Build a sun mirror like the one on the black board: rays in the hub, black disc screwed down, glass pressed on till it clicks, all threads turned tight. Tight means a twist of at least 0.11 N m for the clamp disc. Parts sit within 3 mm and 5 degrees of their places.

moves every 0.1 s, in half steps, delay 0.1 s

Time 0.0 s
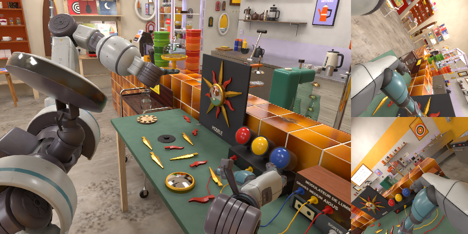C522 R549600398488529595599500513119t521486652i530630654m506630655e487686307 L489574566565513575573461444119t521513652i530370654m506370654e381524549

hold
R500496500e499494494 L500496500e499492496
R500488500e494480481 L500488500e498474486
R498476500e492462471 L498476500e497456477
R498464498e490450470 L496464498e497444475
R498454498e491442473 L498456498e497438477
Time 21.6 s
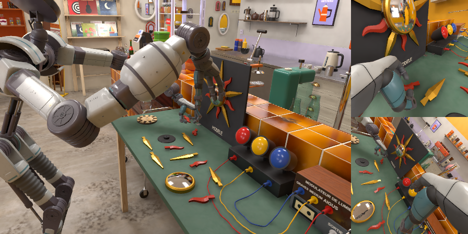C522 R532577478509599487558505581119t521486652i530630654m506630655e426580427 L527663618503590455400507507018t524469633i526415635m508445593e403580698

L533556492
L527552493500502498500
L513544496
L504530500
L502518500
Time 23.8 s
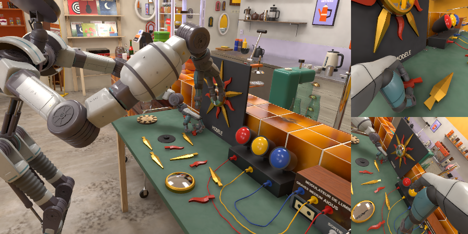C522 R532577478509599487558505581119t521486652i530630654m506630655e426580427 L534678617502590456401507510009t525464632i527423634m508446590e409591688

L496462501498498500500t500495499i501506499m501500496
L487440506500494500500t500497499i500503499m500500496
L472444513500486500500t500498499i500503499m500500496
L457466519500480500500m500500496e460476545
L447488522500476502500t501497499i501504498m500499497e444510547
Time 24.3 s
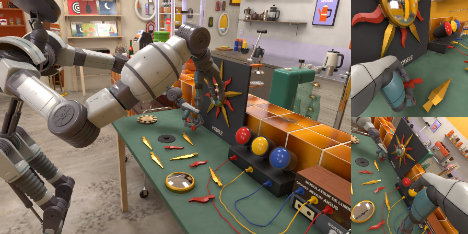C522 R532577478509599487558505581119t521486652i530630654m506630655e426580427 L531667618505590456400507505009t524464633i526423635m509446584e406583694

L440492527500470502500t501496499i501505498m500499497
L434492530500464500500
L427490533502462498500t501495498i501506498m500499498
L423490533502462500500t501494498
L424490531500462500500
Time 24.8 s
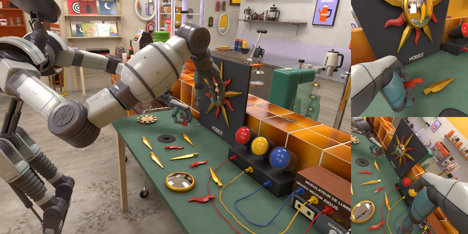C522 R532577478509599487558505581119t521486652i530630654m506630655e427580427 L515665625516590459403507477009t525464633i527423635m509445579e388589707

L426494529500462500500t501493498i501508497e442512527
L426498531500462500500e449506524
L426496529502462502500
L424500529502462502500
L426500529502462502500
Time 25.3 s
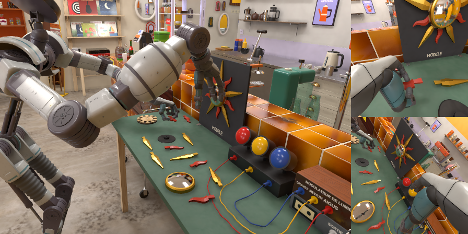C522 R532577478509599487558505581119t521486652i530630654m506630655e427580427 L496662633530589466417507445010t525464633i526424636m509444579e373593714

L424504529500464502500
L426504529500464502500e473502509
L426506529502462502500e479502507
L426508529502462502500e481506504
L424512529502462502500e482512502
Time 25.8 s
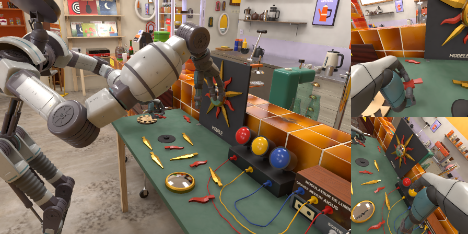C522 R532577478509599487558505581119t521486652i530630654m506630655e426580427 L477662642540589478440507420010t525464633i526424636m509444579e363594717

L426512527501462504500e486512500
L426512527501462504500e488514499
L428512529502462502500e486514498
L426516529501462504500e488514497
L426516527501462504500e490514497
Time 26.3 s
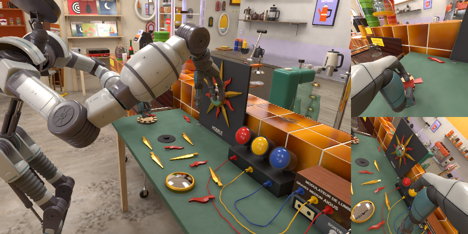C522 R532577478509599487558505581119t521486652i530630654m506630655e427580427 L458663650546589492471507405010t525464633i526424636m509444579e358596718

L426516527501462504500
L426516527501462504500
L434514526502464502500
L443516523502468502500
L460522515501478504500
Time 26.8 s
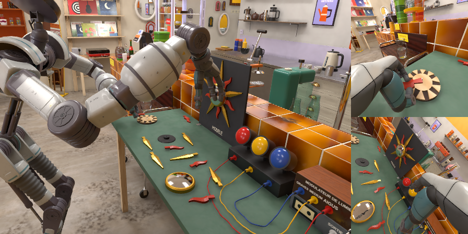C522 R532577478509599487558505581119t521486652i530630654m506630655e427580427 L439666659545589508504507400010t525464633i526424636m509444579e353599718

L479528505
L494528501500496504500i501506497e507508495
L498520500t501495498i501504498e506502497
L500510500t501496499i501503499
Lm500501502
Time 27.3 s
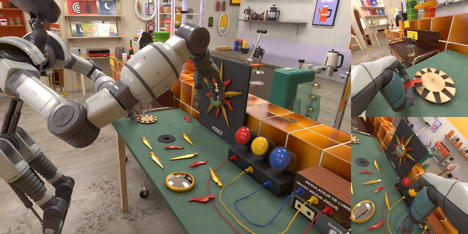C522 R532577478509599487558505581119t521486652i530630654m506630655e426580427 L433671661543589513515507401010t525464633i526424636m509444579e352602717

hold
hold
hold
hold
Le488516497
Le479528493
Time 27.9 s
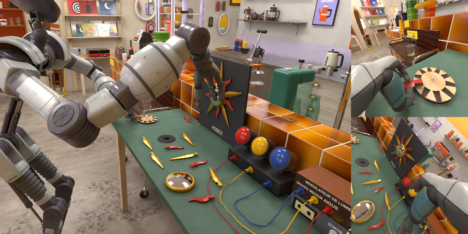C522 R532577478509599487558505581119t521486652i530630654m506630655e426580427 L433672661543590513515507401009t525464633i527423636m509445581e352602717

L498502500i500504498m500500501e475534491
Le475532489
Le473534489
Le473534487
Le473534487
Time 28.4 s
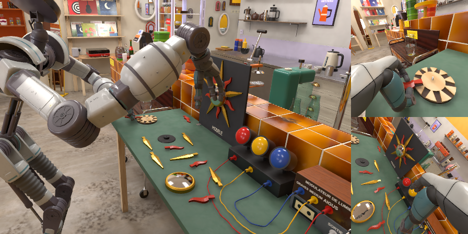C522 R532577478509599487558505581119t521486652i530630654m506630655e426580427 L433672661542590512515507401009t525464633i526423636m509445581e346610715

Le474534485
Le474536483
Le472536482
Le472538480
Le470538478
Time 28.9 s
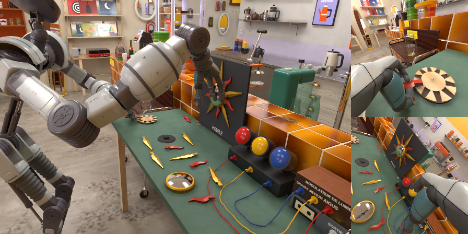C522 R532577478509599487558505581119t521486652i530630654m506630655e426580427 L433672661542590512515507401009t525464633i526423636m509445581e339619711

L500502500e471540476
Le471540474
Lt501496498e471542472
Le469542470
Le470542466
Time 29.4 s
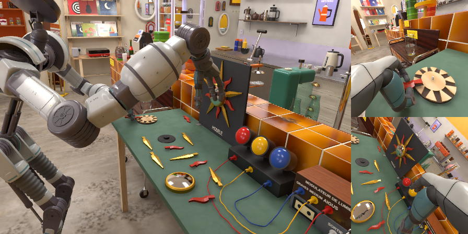C522 R532577478509599487558505581119t521486652i530630654m506630655e426580427 L433672661542590512515507401009t525464633i526423636m509445581e332629705

Le470542464
Le470544462
L498502500e471544460
Le471544456
Le472542452
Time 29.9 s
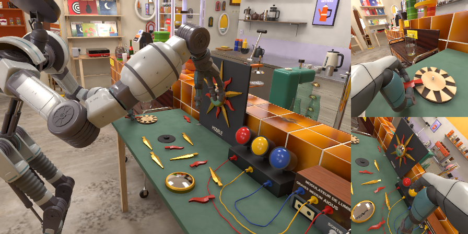C522 R532577478509599487558505581119t521486652i530630654m506630655e426580427 L433672661543590512515507401009t525464633i526423636m509445581e324640695

Le472542450
Lm500500499e472542448
Le473542444
L500502498e475542442
L498502498500500500500t500495498e477540441
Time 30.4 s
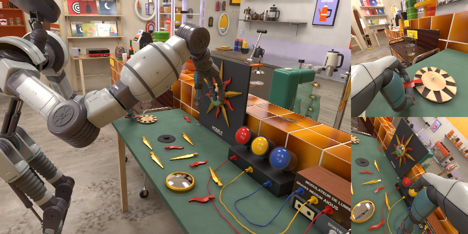C522 R532577478509599487558505581119t521486652i530630654m506630655e426580427 L433672661543590512515507401009t525464633i526423636m509445581e317651682

Lt500496499e478540437
L500500500e478538433
Le480536431
Lt501495498e483534429
Lm500499499e485532428
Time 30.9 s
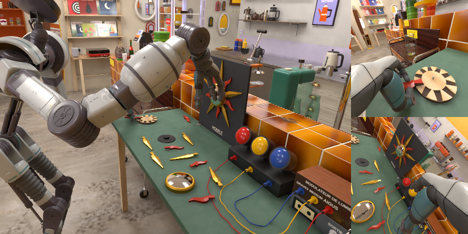C522 R532577478509599487558505581119t521486652i530630654m506630655e426580427 L433672661542590512515506401009t525464633i526423636m509445581e311662665

L500502500t501496498e485530424
Le488528422
Lm500500501e490526422
L498502498502498498500e495518443
L498504498504494497500
